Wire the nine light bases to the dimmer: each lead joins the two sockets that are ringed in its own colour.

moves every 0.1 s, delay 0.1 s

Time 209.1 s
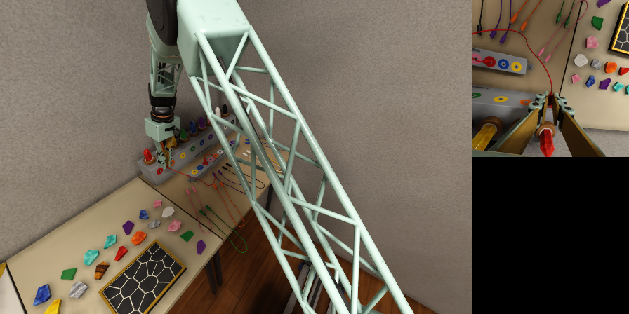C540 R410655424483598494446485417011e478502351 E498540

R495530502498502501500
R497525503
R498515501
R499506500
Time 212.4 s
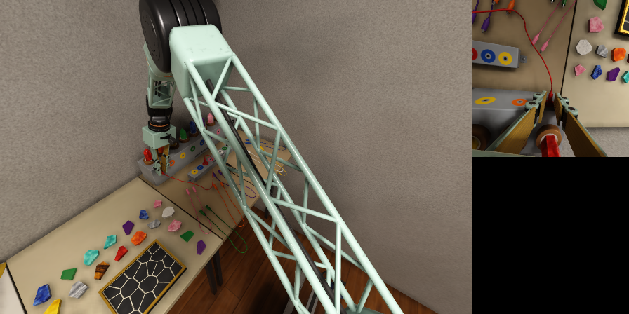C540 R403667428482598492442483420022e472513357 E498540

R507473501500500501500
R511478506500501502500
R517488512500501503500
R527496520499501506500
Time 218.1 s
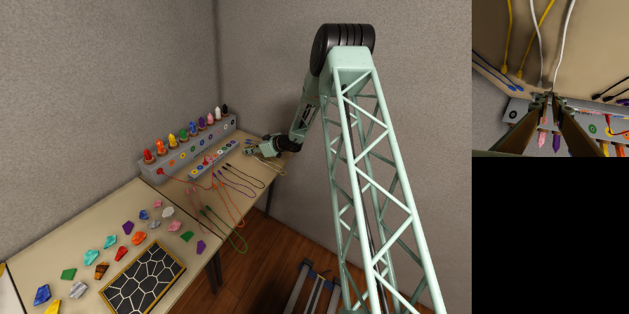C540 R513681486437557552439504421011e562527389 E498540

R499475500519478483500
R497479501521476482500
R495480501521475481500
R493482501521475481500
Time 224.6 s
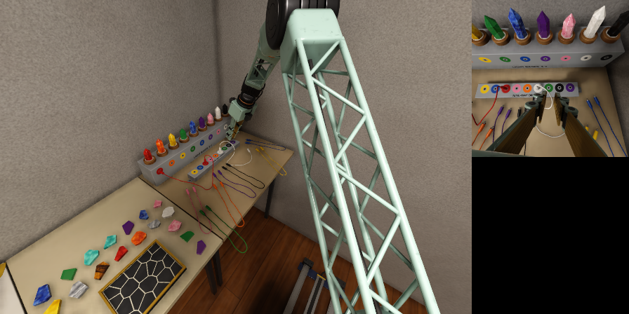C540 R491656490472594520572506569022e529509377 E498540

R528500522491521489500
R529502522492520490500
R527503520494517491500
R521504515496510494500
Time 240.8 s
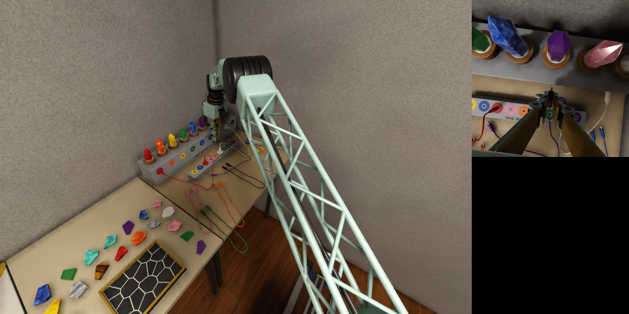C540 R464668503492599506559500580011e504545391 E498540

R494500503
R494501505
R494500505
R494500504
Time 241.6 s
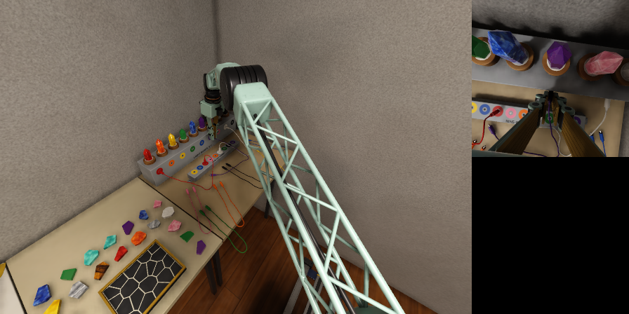C540 R460667505493600505558501581011e501552393 E498540

R493500506
hold
hold
R496500503
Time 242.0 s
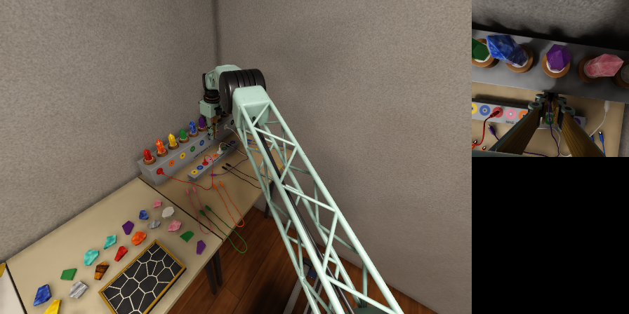C540 R459668506493600504558501581011e501554394 E498540

R499500501502500502511
R500500500
hold
R500500500500500500500
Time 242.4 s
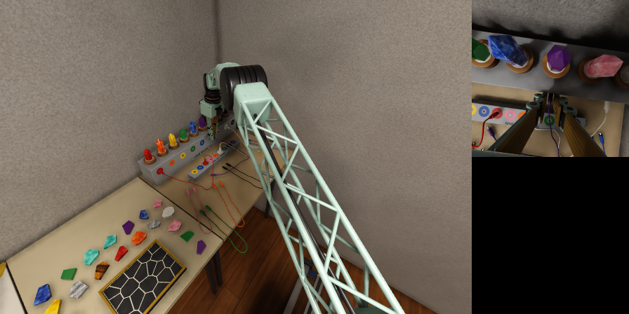C540 R459668506492599506558500581022e502551393 E498540

R500499500
R501494499
R502487498
R503479498500501500500
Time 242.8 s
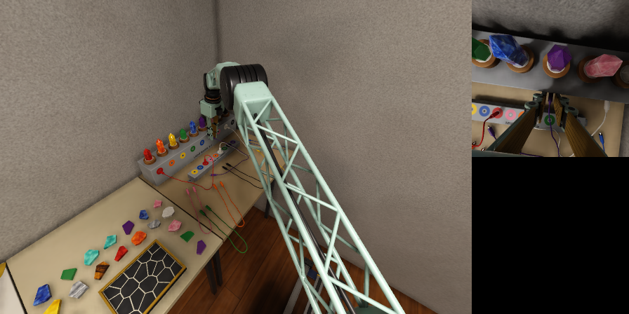C540 R460667505492600506558500581022e502550392 E498540

R504474497
R506478494499503501500
R508488490497506503500
R513496485494513505500
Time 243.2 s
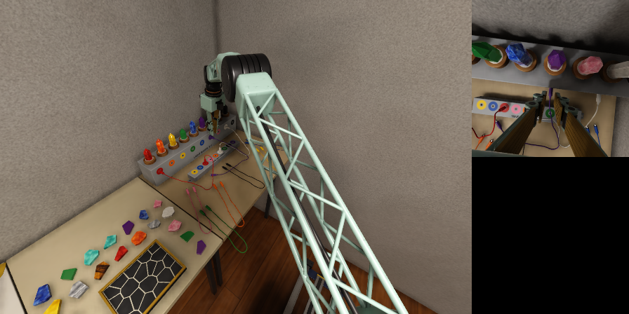C540 R461657504491599506560500580022e503543390 E498540

R517497479491520508500
R519498476488525510500
R520499475486528511500
R520500475485529512500
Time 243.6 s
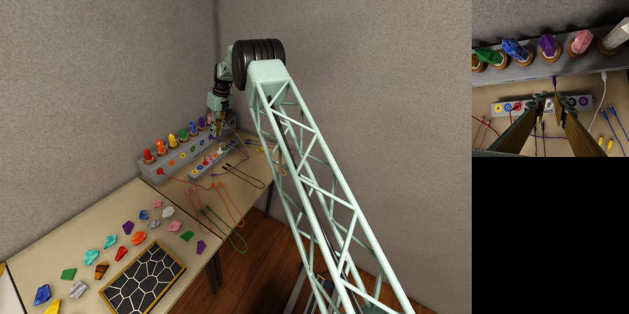C540 R468656495482598499579516559022e512534389 E498540

R521500474484529511500
R521500475482529511500
R520501475481529510500
R520501475481528509500
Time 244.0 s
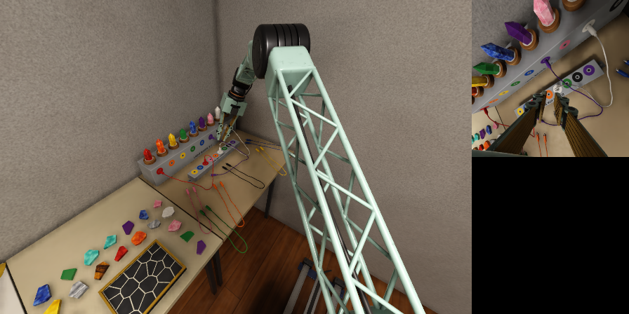C540 R477656484464593490592538514022e525526387 E498540

R519501475481528509500
R519501475480528509500
R519502475479527509500
R519502476478526509500
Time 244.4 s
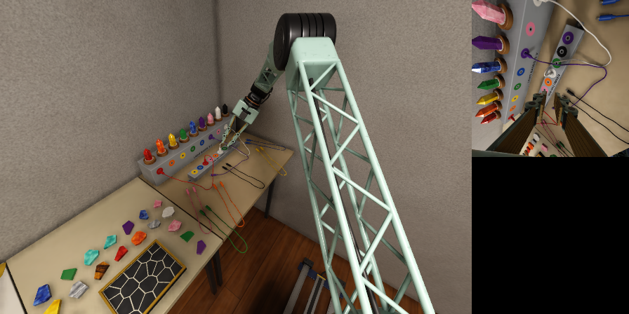C540 R485656473447583486581546463022e538521386 E498540

R519502476478526508500
R518502476477526508500
R518503475477525508500
R518507476476525508500
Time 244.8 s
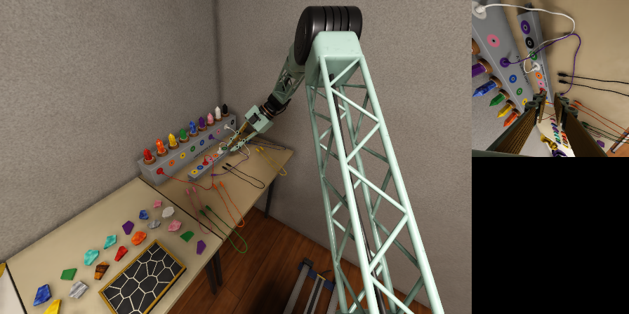C540 R493657463431572487552536422022e551518385 E498540

R516509476477524508500
R514515479480519506500
R511519484483513504500
R506520492489507503500
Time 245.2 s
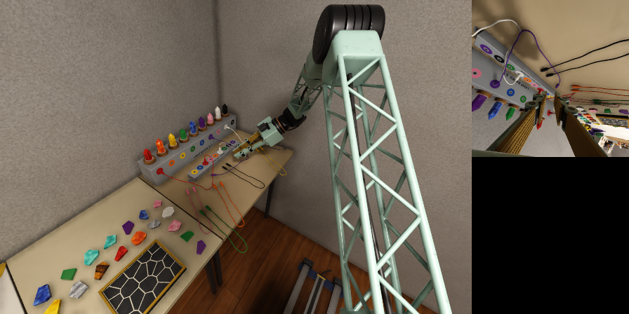C540 R500661453420560493516510402022e561519385 E498540

R502517497495502501500
R501510499498500500500
hold
hold
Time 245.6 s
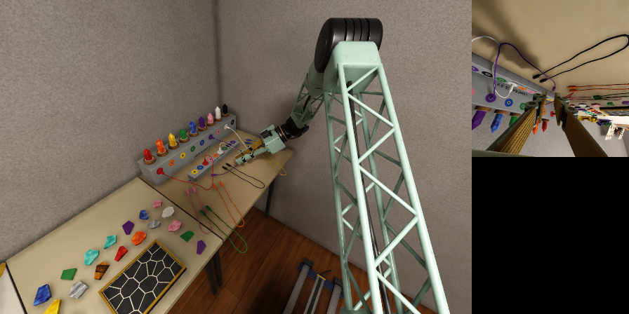C540 R502668450418557493509500400022e564524388 E498540

hold
hold
R494502499
R487504497
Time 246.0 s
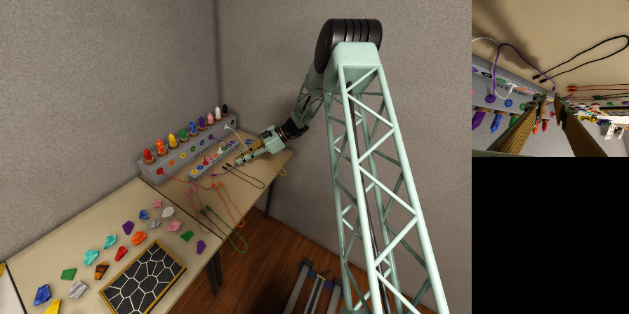C540 R502668450418557492509500400022e564524388 E498540

R476507494
R466509492500501499500
R459511490500502499500
R458512489
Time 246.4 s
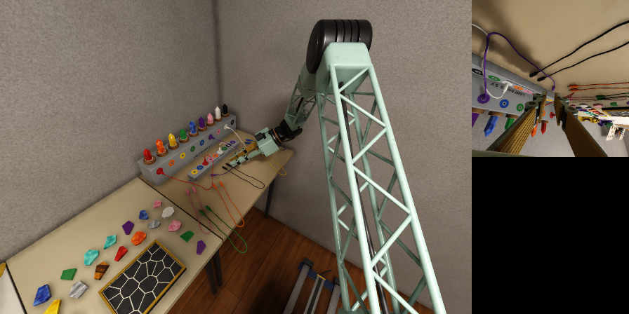C540 R494671448418557492509500400022e557525388 E498540

R462514490501502500500
R466517492
R475520494500501500500
R481523496
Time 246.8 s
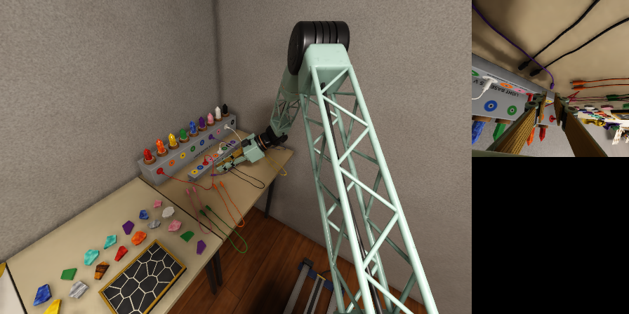C540 R475677443418558495507500400022e546526389 E498540

R488521498
R493517500
R498509500
hold
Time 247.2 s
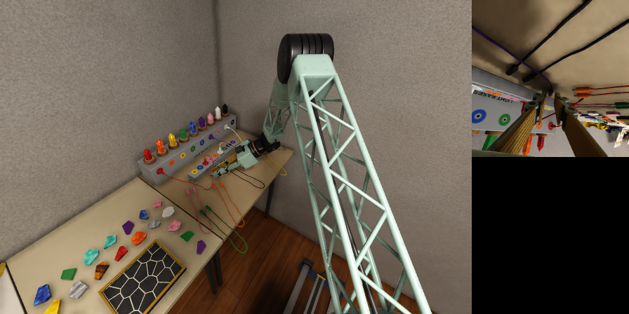C540 R469686442418558494507500400022e541533392 E498540

hold
R500501500
hold
hold
R500501500500500500490
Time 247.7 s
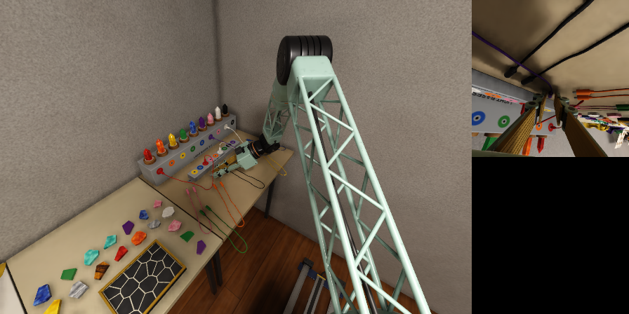C540 R469687442418558495506500400022e541533393 E498540

R500501500500500500490
R500501500500500500490
R500500500500500500485
hold
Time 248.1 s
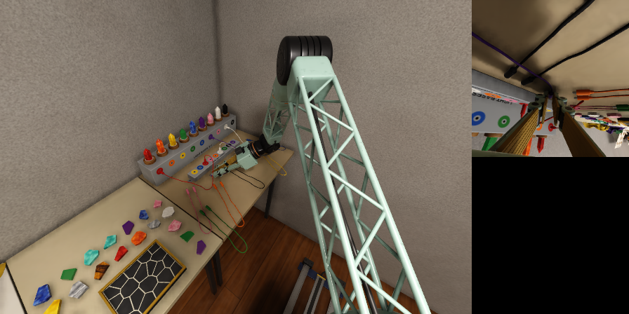C540 R469687442418557495506500400012e541534393 E498540

hold
hold
hold
R503499500
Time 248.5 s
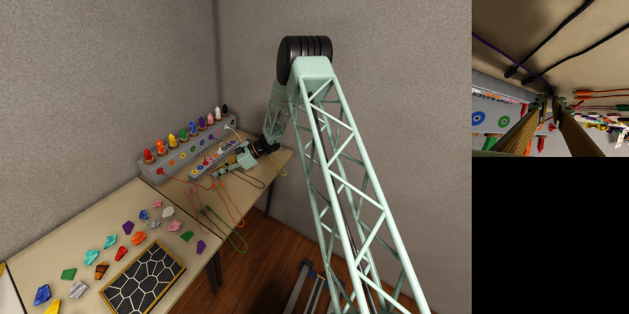C540 R469687442418557495506500400011e541534393 E498540

R509496501
R517487501
R523477501
R522465501505497499500
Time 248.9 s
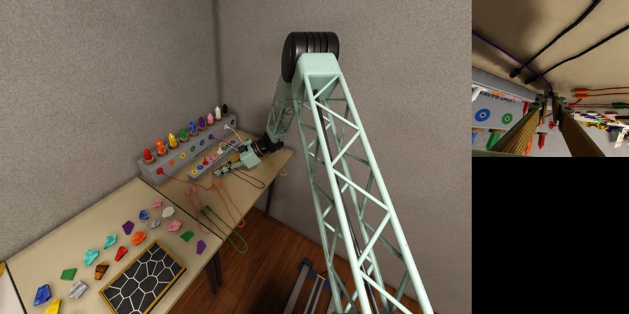C540 R474683442418557495506500400010e544531392 E498540

R514454501514493497500
R507453502521488495500
R503460507526485493500
R503472516528483493500
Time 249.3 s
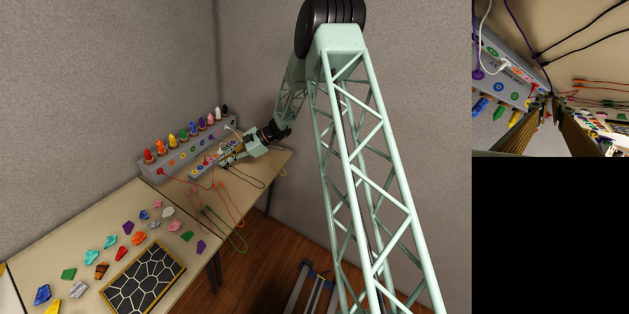C540 R480665444421562501518524405010e548515383 E498540

R505481526530481492500
R507489533530480492500
R508495535529480491500
R508498536530480491500
